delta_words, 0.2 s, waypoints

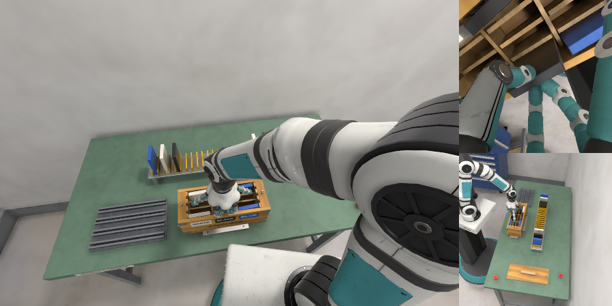R -18 670 290, 1 100 0, 22 0 -98, 11, tips 0 -13 146, 100 -33 140, 8 11 146, -8 11 146, -100 -32 140. Base. Camera 826, 0 79 62, 100 0 0

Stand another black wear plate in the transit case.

R down 12 tipaway 0 close 11t500515490i500500500m497487493r503487493l500500500 B500500500
